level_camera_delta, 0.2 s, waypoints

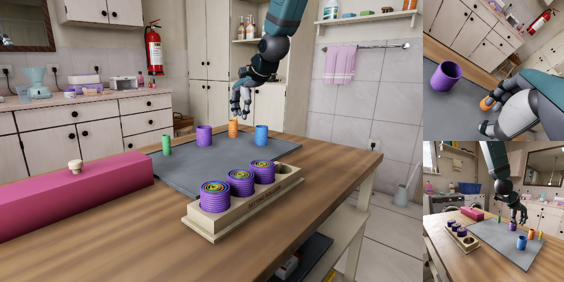R 92 162 793, -3 100 9, -42 -10 90, 25, tips 15 27 124, 24 67 125, 6 67 125. Camera 274, -1 30 95, 100 2 0

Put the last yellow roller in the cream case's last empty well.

R499500555503504501499t500500500i500500500m500500500
